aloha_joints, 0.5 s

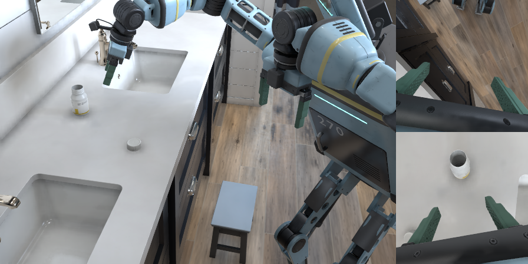R joints 0 121 23 80 105 -68 34, 558 -584 143, 32 -19 -93, -47 -88 2, 80. L joints 151 9 -81 96 -57 99 -87, 365 -27 233, 0 0 -100, 0 100 0, 110. Torso joints 372. Camera 1014 542 748, -48 -67 -57, -82 57 2
[2.632, 0.156, -1.409, 1.680, -1.001, 1.731, -1.524, 1.00, 0.008, 2.111, 0.404, 1.393, 1.832, -1.181, 0.587, 0.73, 0.372]

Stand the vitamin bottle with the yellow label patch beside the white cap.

[2.631, 0.156, -1.409, 1.679, -1.001, 1.731, -1.525, 1.00, -0.144, 2.162, 0.437, 1.230, 1.829, -1.047, 0.640, 0.73, 0.372]
